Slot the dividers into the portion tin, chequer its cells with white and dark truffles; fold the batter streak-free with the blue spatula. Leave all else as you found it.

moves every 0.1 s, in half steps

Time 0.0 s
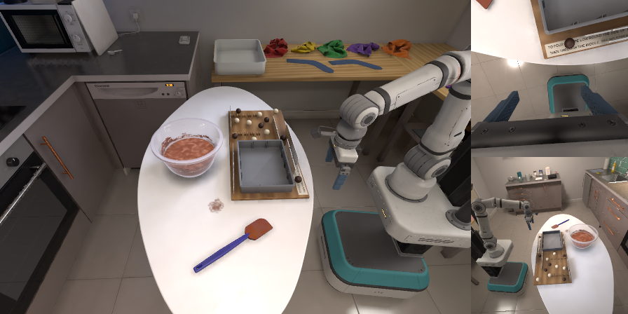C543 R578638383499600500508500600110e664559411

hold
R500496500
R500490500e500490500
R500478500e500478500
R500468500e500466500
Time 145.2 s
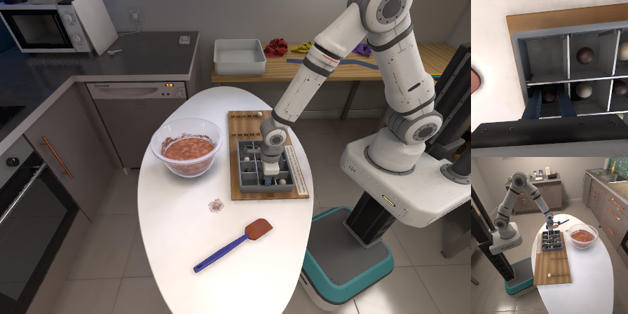C543 R527663394499600500495500600031e574524399

hold
hold
R500496500
R500484500
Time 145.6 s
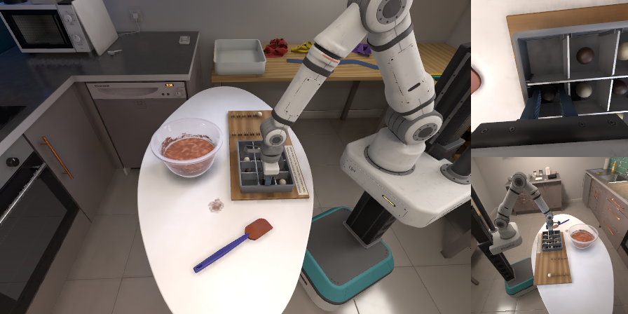C543 R527662394500600500495500600031e574524399

R501466503
R501438512
R500422529500500500504
R500440564
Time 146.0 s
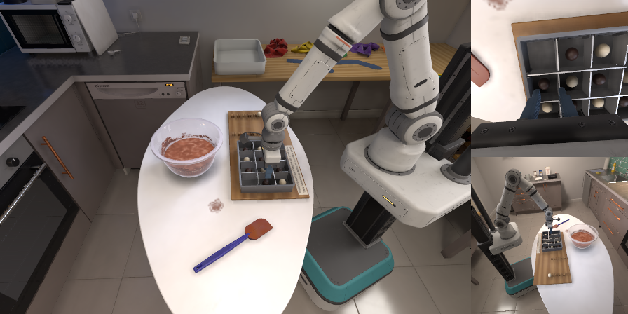C543 R528650398499600500495500600035e582518401

R504476596
R502498615
R503502617
R503502617
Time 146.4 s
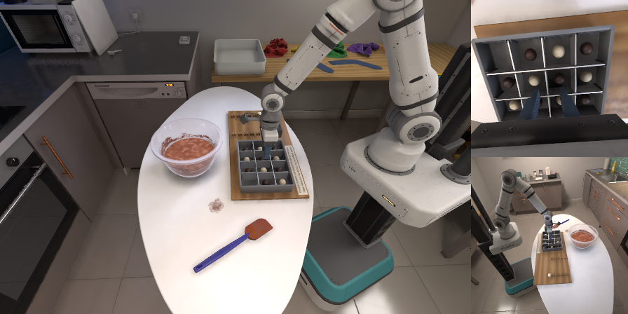C543 R528649421499600500495500600035e584516412

R503504617
R501506616
R501504616
R504504615500500500500
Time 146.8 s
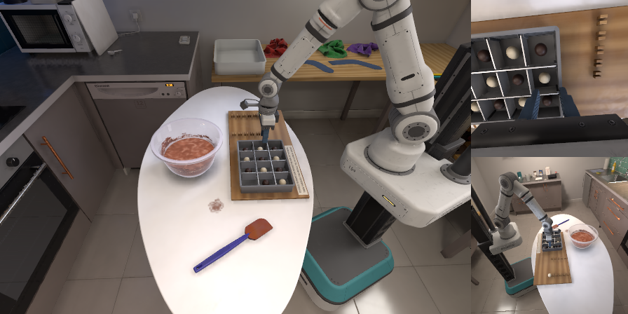C543 R529649445500600500495500600035e584518423

R503504617
R501504616
R501504616
R501502616
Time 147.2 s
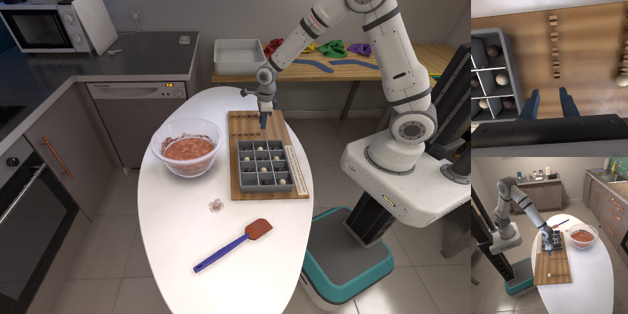C543 R529650469500600500495500600035e583522436

R504504615
R504504615
R502504615
R501502612
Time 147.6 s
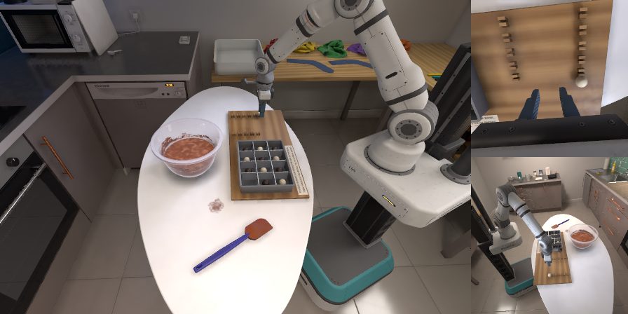C543 R530651493500600500495500600035e583528448

R502504604
R502502580
R501502553
R500500524
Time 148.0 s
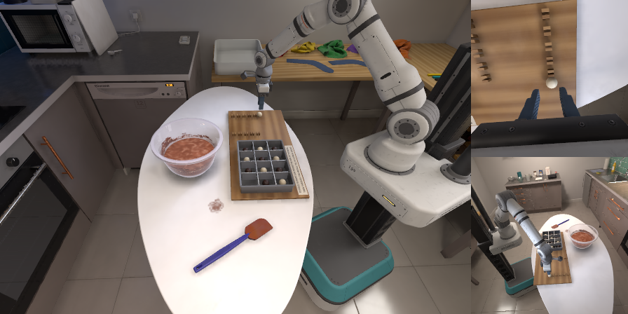C543 R530651507500600500495500600035e582534457

R500500509
hold
hold
R499514497
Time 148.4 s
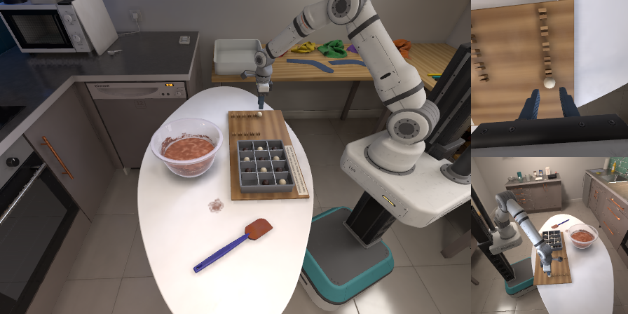C543 R530651508500600500495500600035e582535458

R498530499
R500550500
R500558500
R501550498
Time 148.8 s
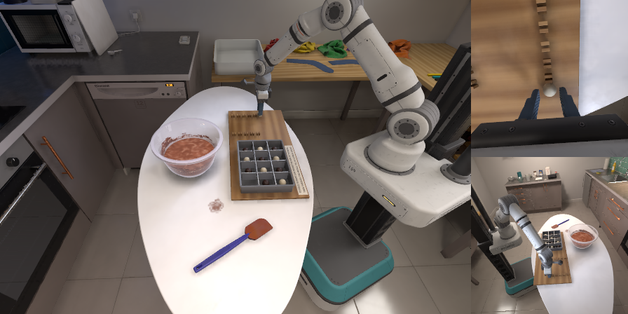C543 R530662508500600500495500600035e580539460

R500530500
R500512500
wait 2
R500500500500500500497
hold
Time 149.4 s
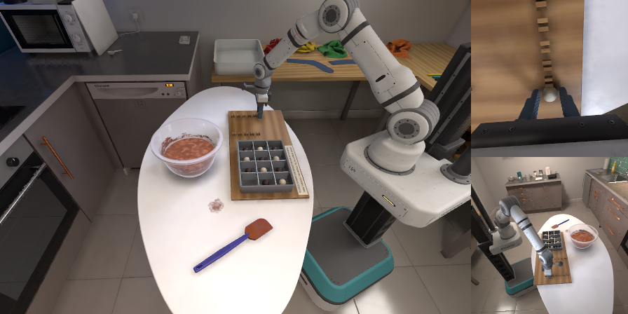C543 R530664508500600500495500600035e578542461

hold
hold
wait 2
R500498500500500500496
hold
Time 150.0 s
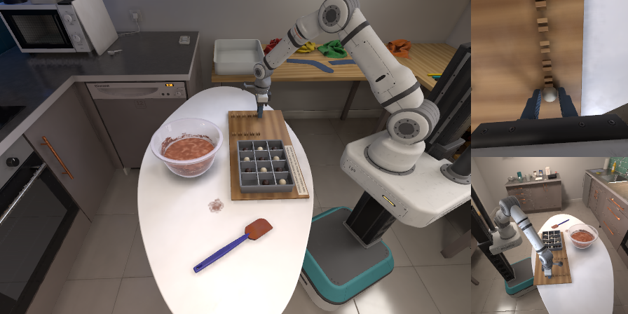C543 R530664508500600500495500600031e578542461

R500500500500500500497
hold
R500500500500500500497
hold
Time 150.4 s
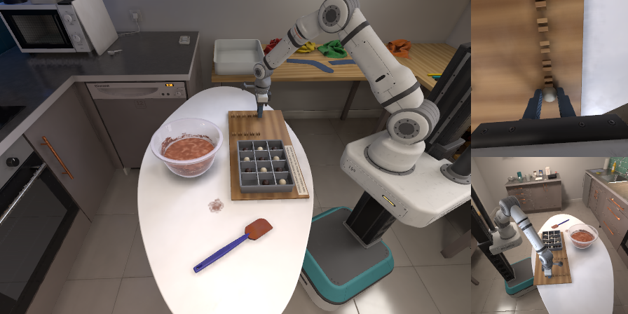C543 R530664508500600500495500600026e578542461

hold
hold
R500486500
R500468500
R500438496
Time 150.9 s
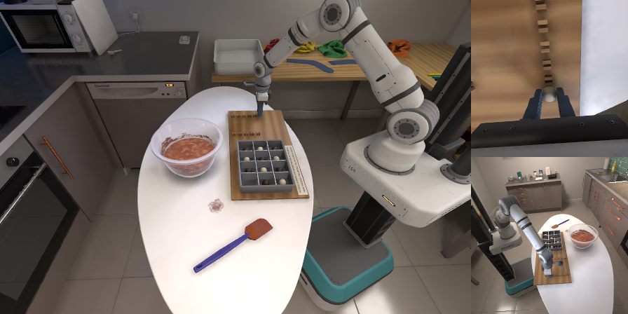C543 R530661508500600500495500600025e579540461

R498420486
R492432453
R487462420
R484488397
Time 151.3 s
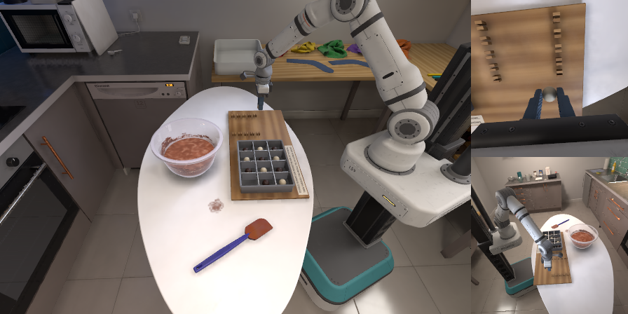C543 R528649499499600500495500600025e583531452

R484498392
R485502391
R482502392
R482504392
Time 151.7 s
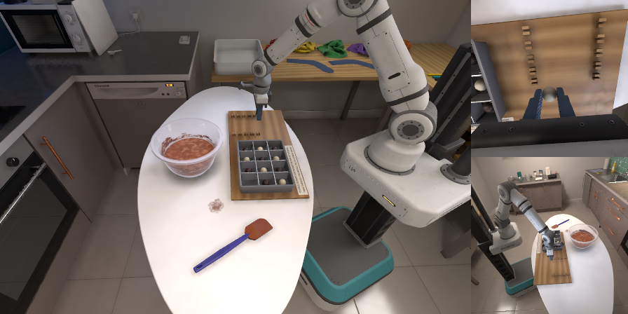C543 R525649477500600501495499600025e581526441

R484504392
R485504391
R483502390
R482502392
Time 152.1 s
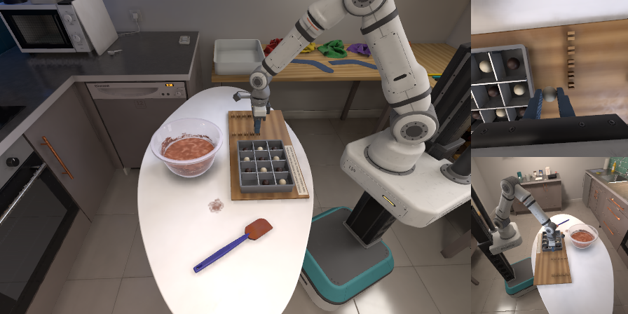C543 R522650454500600501495499600025e579523430

R483502394
R484504392
R484504392
R483504390
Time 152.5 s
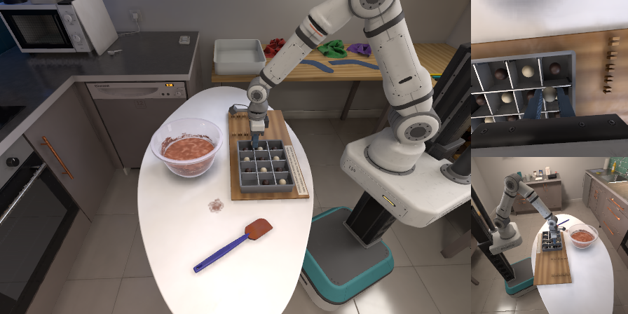C543 R518651432500600500495500600025e577522419

R484502392
R484502392
R484502392
R483504394
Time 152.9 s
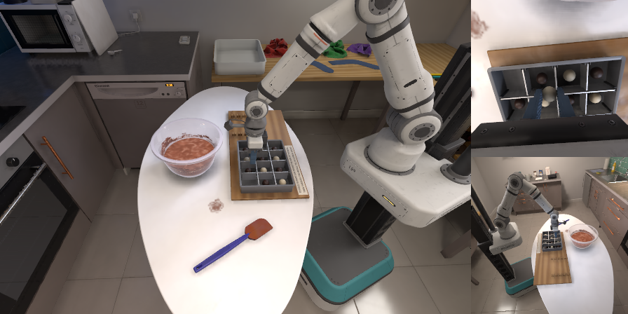C543 R515651409500600500495500600025e575522408

R486504404
R488502429500500500500
R494500454
R496500479
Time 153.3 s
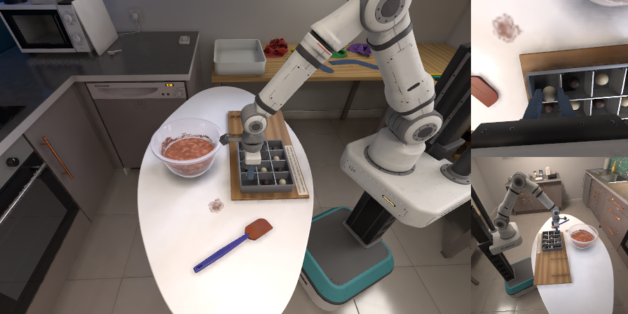C543 R512652394500600501496499600025e574524400

R499500493
hold
hold
R502510501
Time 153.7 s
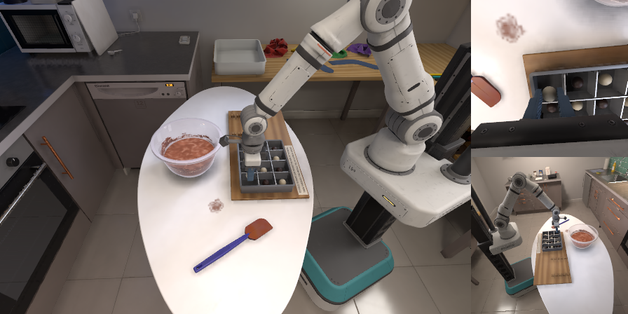C543 R512652393500600500496500600025e573524399

R503526503498500499500
R503542503
R502550501
R503542499
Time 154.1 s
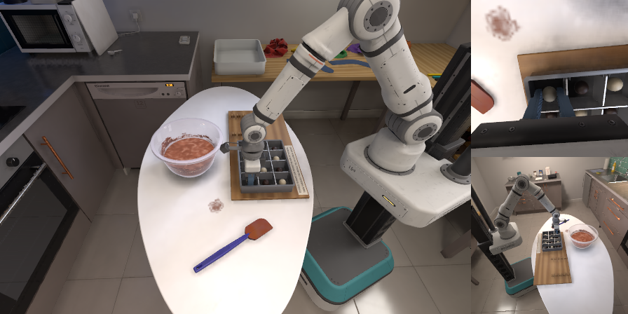C543 R513661393500600500496500600025e569527399

R500526500
hold
R500502500500500500506
hold
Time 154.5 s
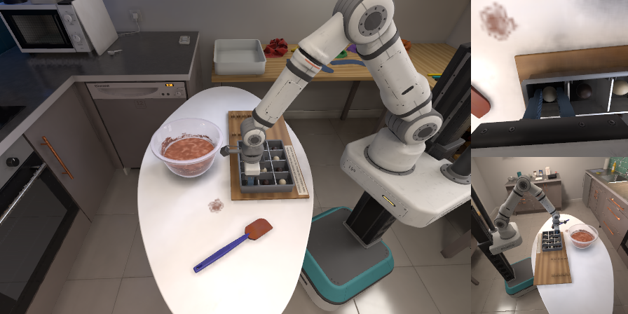C543 R513663393500600500496500600025e567529399

hold
hold
R500496500
R500486500
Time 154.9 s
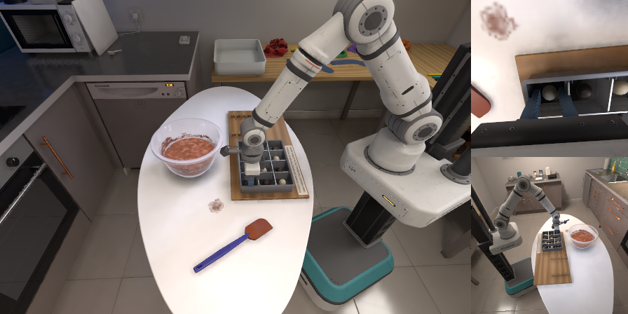C543 R513662393500600500496500600031e567529399

R500468500500500500507
R500438500
R497414492501496498500
R486422457501488492500
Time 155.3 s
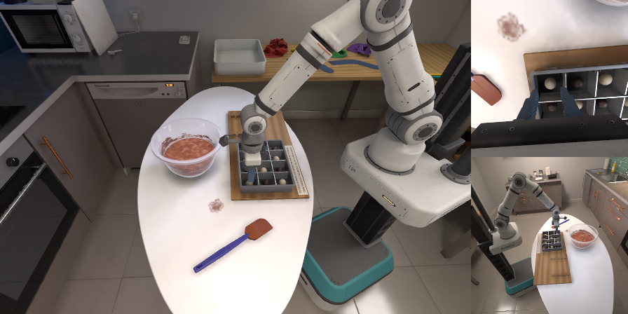C543 R512649392501600500494500600038e573524399

R475446419501478483500
R466476393503472477500
R464492388504470476500
R465500391505470478500
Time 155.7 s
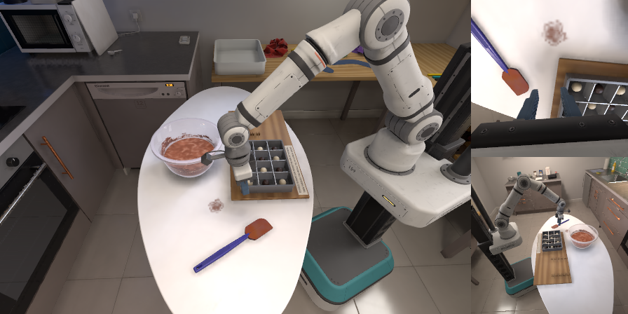C543 R506644370516599504474500597038e569529389

R467502396505470478500
R469502403506472481500
R471504413505476483500
R474508421506478485500
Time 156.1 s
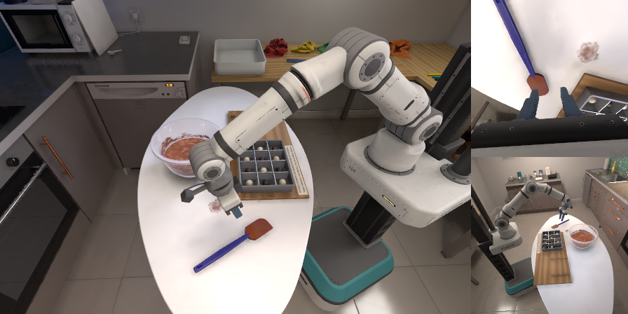C543 R499644351528595513457500590038e560544376

R475510428506480485500
R477512433507480488500
R480514441507482490500
R485512454504486491500
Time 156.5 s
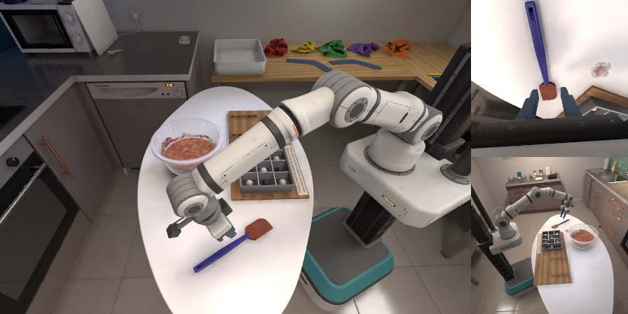C543 R495647338533592522445500583038e554561365

R489508467503490493500
R492504483
hold
hold
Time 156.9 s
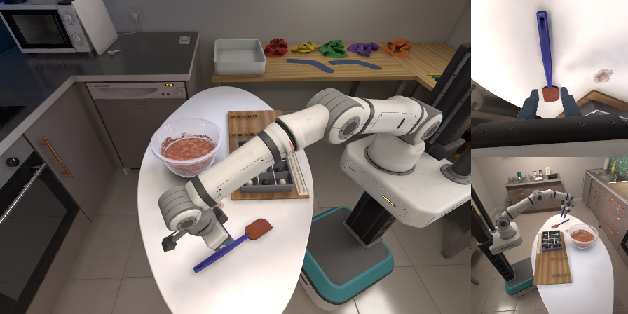C543 R493648334535591524442500581038e552569362

R502500501
R501502498
R492508492498500504500
R479518484494500508500
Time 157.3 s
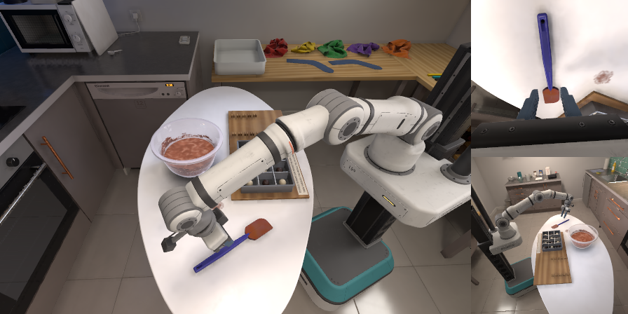C543 R492649333533591523442500582038e552570362

R460536471491500516500
R447550461487500519500
R453558464488500517500
R465556476492500514500
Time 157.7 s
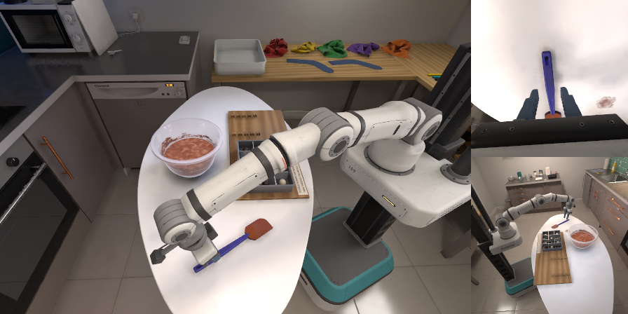C543 R483659327523596516442500582038e550580360

R481546487
R493534495
R498520499
hold
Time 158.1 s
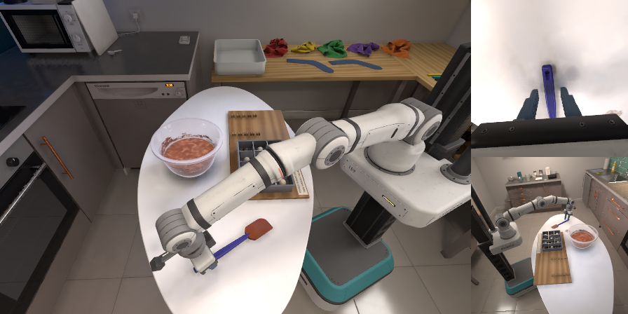C543 R481665325521597516442499582038e549586359

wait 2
R500500500
R500502500498500499500
R500506500
R500510500
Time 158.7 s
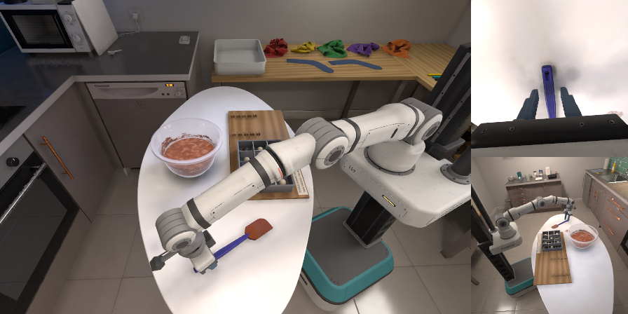C543 R481666326521597515442500582038e548586359

R503510499
R503510499
R500508500
R499508502
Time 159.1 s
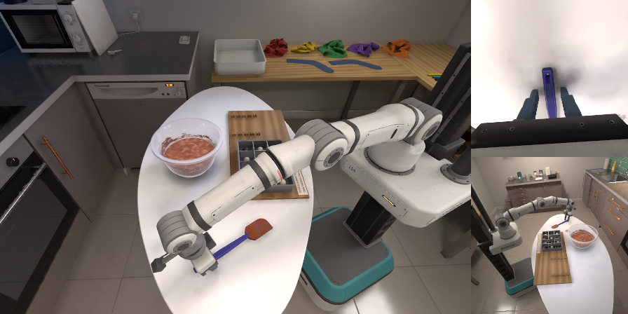C543 R481668325521597515442500582038e548588359

R500508500
R502508501
R500500500
hold
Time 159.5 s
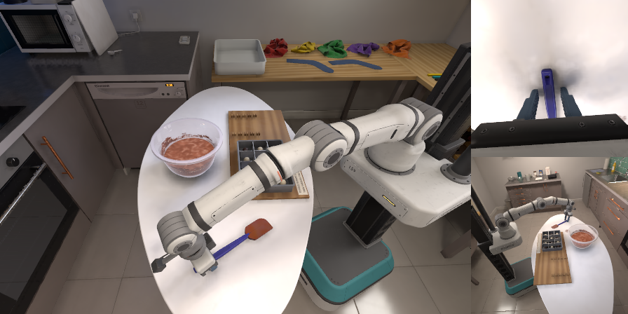C543 R481668325521597515442500582038e548588359

hold
R502500501
hold
hold
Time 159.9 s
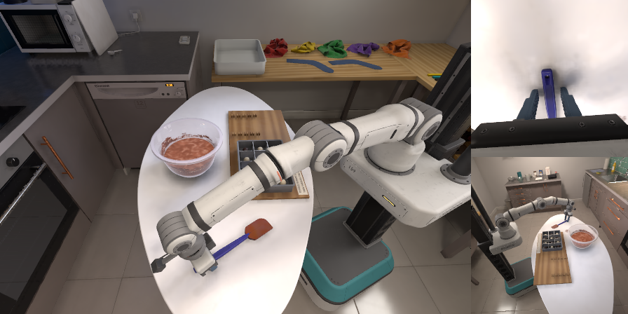C543 R481668325521597515442500582038e548588359

R502498501
R502498501500500500462
hold
hold
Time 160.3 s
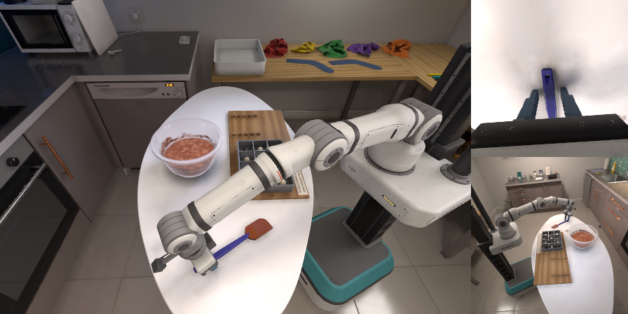C543 R482668326521597515442500582035e548587359

hold
hold
hold
hold
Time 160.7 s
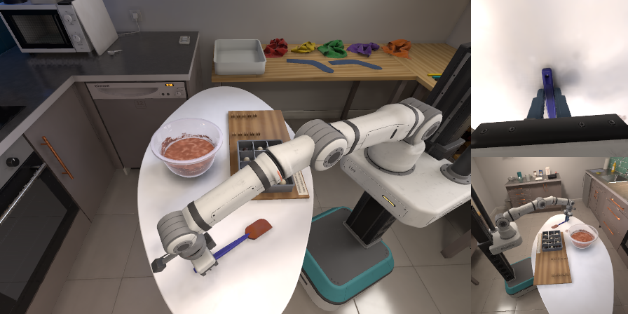C543 R482668325521597515442500582016e548587359

hold
R500484500499500502500
R496466505500502504500
R482438521502506514500
